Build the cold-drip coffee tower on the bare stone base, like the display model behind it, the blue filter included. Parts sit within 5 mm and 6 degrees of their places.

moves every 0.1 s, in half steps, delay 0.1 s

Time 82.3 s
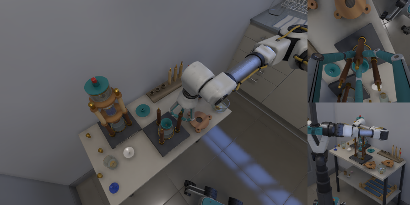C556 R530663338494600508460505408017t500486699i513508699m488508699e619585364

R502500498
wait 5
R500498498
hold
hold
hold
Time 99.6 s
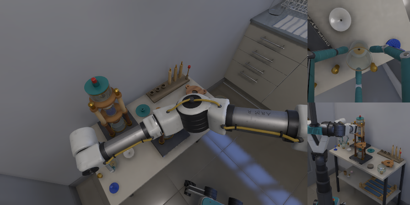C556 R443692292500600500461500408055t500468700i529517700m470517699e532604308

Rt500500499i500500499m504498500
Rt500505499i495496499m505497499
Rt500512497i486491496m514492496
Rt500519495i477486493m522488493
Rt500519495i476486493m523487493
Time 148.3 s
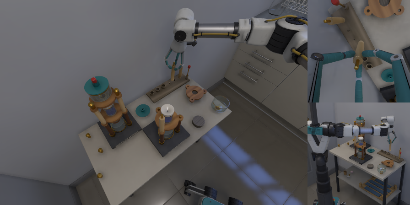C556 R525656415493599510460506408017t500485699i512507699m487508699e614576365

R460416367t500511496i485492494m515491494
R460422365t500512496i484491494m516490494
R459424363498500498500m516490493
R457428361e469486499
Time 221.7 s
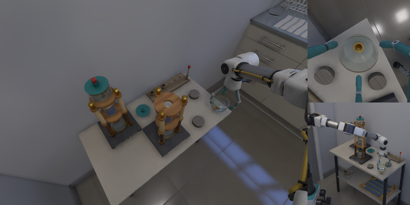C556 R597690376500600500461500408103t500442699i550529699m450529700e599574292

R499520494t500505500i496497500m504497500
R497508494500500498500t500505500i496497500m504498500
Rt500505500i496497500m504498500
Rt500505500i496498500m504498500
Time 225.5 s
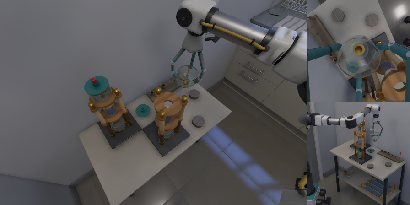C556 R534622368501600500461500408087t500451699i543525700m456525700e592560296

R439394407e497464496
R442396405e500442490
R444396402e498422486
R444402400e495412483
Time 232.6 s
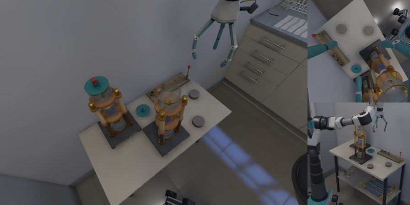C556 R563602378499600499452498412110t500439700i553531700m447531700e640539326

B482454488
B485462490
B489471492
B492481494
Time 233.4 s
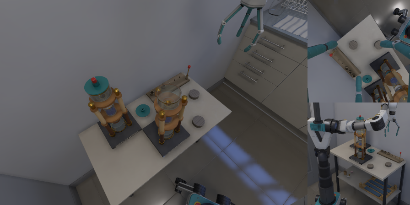C556 R586602394499600499449499414110t500439700i553531700m447531700e658538337

hold
hold
hold
hold
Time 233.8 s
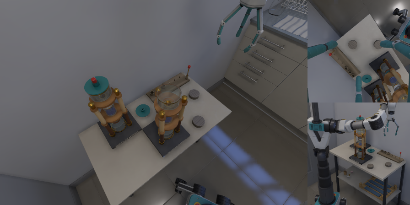C556 R586602394499600499449499414110t500439700i553531700m447531700e658538338

hold
hold
hold
R497490496t500504500i496498500m504498500
R491486495t500509500i491495500m508495500
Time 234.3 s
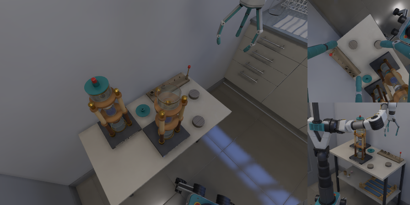C556 R586602395499600499449499414109t500439700i553530700m447531700e658538338

R474498492498498502500t500511500i490494500m510494500
R453520488t500511500i490494500m510494500
R428548484497496505500t500512500i490494500m510494500
R409568482t500512500i490494500m510494500
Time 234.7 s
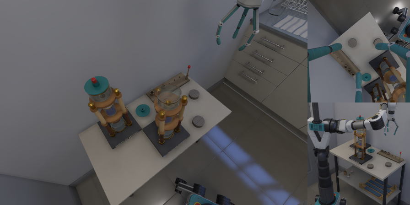C556 R580604394498600498450497414080t500454700i540523700m460523700e656540341

R395582478497496505500t500512500i490494500m510494500
R388588475497496505500t500512500i490494500m511494500
R386590476497496507500t500512500i490494500m511494500
R386590476497496507500t500504499i495497499m505497499
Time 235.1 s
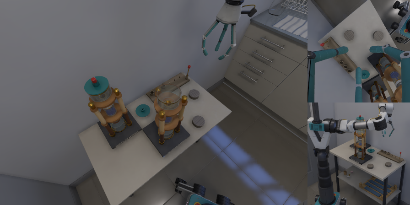C556 R563617391496600496452495413049t500470700i527516700m473516700e647546350

R388590475497496507500t500510497i488493497m512493497
R388590475497496507500t500502500i498499500m502499500
R388592475497498507500t500506499i494496499m507496499
R388592475497498507500t500497502i503502502m496502502
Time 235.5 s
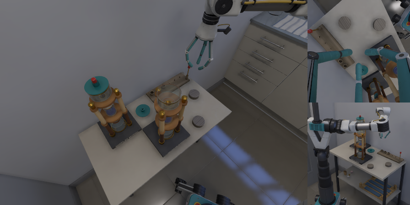C556 R545632387493600494454492412035t500476699i521512699m480512699e636557359

R390594475497498505500t500498501
R390594477497496507500t500497501m496502501
R392594476497496507500
R392594476497496507500
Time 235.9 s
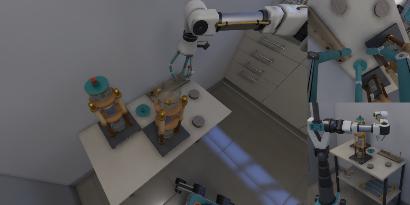C556 R528647384491599492455488411039t500474700i522513700m477513700e623571365

R394596476497496507500
R394598476
R394598476499496506500
R394598476499496506500
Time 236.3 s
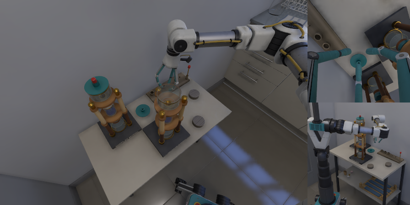C556 R511662381489599489457486411040t500474700i522513700m477513700e609587367

R394598476499496506500e407578490
R396600476499496506500e406576484
R397598478499496506500
R397596478499498506500
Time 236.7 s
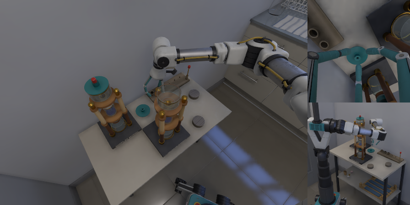C556 R494678378486598488460483410040t500474700i522513700m477513700e594599365

R403594479497498507500
R411588479499498506500
R436574485499498504500
R461556489501498504500
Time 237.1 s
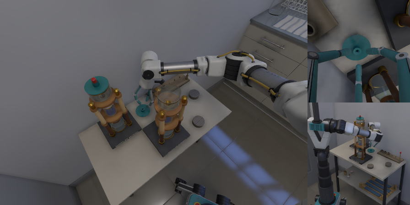C556 R479693375484598486462480410040t500474700i522513700m477513700e579609360

R485534495
hold
hold
hold
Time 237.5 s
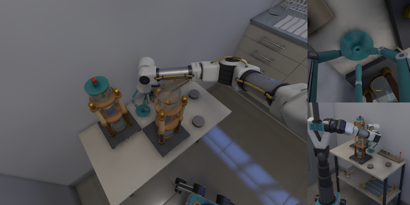C556 R477697375483597486462480409040t500474700i522513700m477513700e577611359

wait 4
R502496500
R504496499
hold
hold
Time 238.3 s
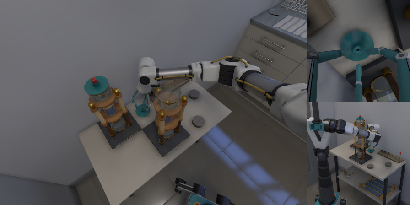C556 R477697375483597486462480409040t500474700i522513700m477513700e578611359

hold
R502504498
R502514498
R501530496
R501540496t500503500i497498500m503499500
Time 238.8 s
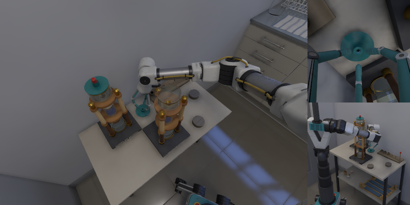C556 R478699375483597486462480410040t500474700i522513700m477513700e577612358

R501540496t500509500i492496500m508496500
R504532497t500502499i497498499m502499499
R502518498t500507498i492495497m508495497
R502508498t500504500i497498500m503498500
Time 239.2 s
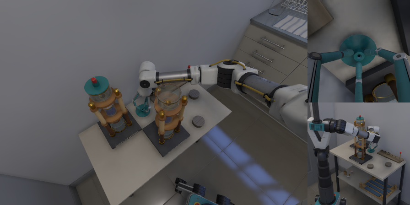C556 R478705375483598486462480409028t500479699i517510699m482511699e576614357

Rt500503501i502501501m502499501
Rt500499500i499500500
Rt500503498i492495497m507496497
Rt500508497i486492495m513492495
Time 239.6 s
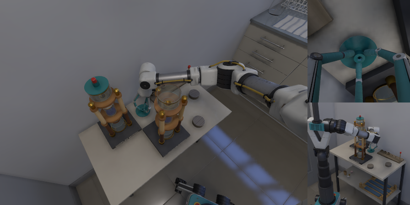C556 R478706375483597486462480409024t500482698i516509699m484509699e576615357

Rt500507498i490494496m509494496
Rm509495497
hold
hold
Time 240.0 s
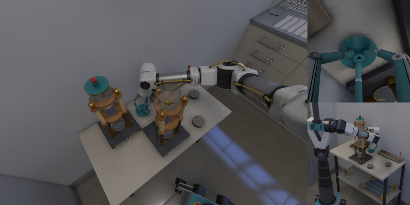C556 R478706375483598486462480409021t500483698i515509698m485508699e576615357

R501484496
R501466496
R500432498
R500400498
R502374498t500507498i490493497m510495497
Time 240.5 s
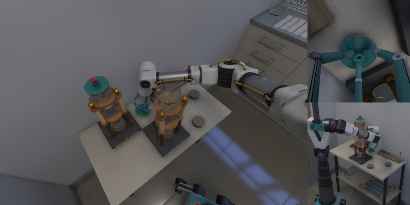C556 R477701375483597486462480410021t500483698i515509698m485508699e578612358

R502358498t500509497i488492496m512494496
R502350498t500510497i486491495m513493495
R502348498e506442523
R502346498
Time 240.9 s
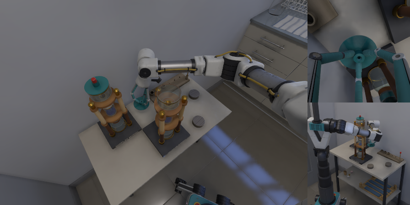C556 R478680375482597486462481409021t500483698i515508699m486508698e580604362

R504346497
R504346497
R502348498
R501348496
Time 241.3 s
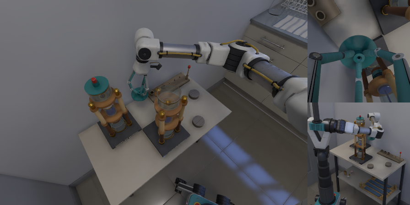C556 R478656375482597486462481409021t500483698i515508699m486508698e580596365

R501348496
R505348493
R508348490
R522352476e498436511
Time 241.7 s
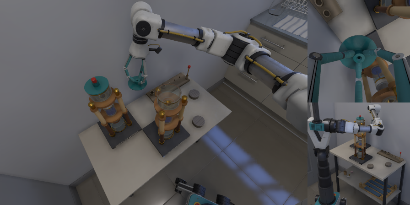C556 R478633375482597486462480409021t500483698i515508699m486508698e576588366

R536360461e515430514
R557378441e544428517
R574398424e564440515
R587424407e577456513
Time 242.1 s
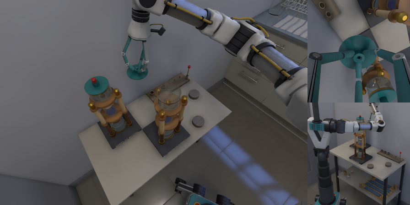C556 R483612369482597487462481409021t500483698i515508699m486508698e581578368

R596444398e585470509
R599458393e589476507
R601464393
R599468395
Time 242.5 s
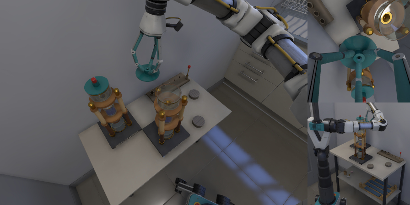C556 R497603354482598487462481409021t500483698i515508699m486508698e594573370

R594474400
R576486415
R556502435
R533520460t500510497i486490494m512494496
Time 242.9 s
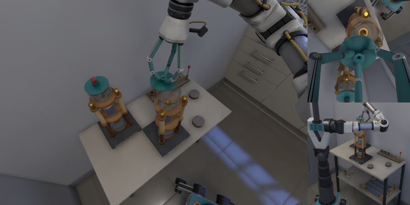C556 R511600340482598487462481409021t500483698i515508699m486508698e604570369

R517528479
R506524491
hold
hold
